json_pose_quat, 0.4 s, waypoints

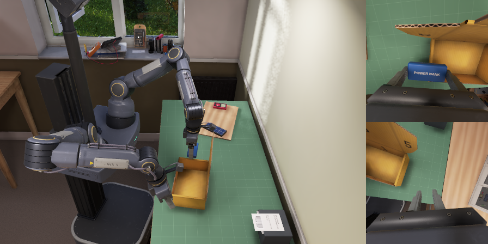R 494 -337 195, 34 4 -94, 50 -86 14, 28. L 491 27 130, 2 1 -100, 11 -99 -1, 94. Base. Camera 688 -942 1078, -19 76 -62, 96 26 2
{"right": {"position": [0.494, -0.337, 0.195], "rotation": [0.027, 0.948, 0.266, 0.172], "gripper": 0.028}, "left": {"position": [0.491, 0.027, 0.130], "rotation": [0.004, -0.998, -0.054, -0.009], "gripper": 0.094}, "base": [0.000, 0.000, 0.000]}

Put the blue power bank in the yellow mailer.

{"right": {"position": [0.494, -0.337, 0.196]}, "left": {"position": [0.529, -0.057, 0.113], "rotation": [0.002, -0.999, -0.054, -0.010], "gripper": 0.080}, "base": [0.000, 0.000, -0.001]}
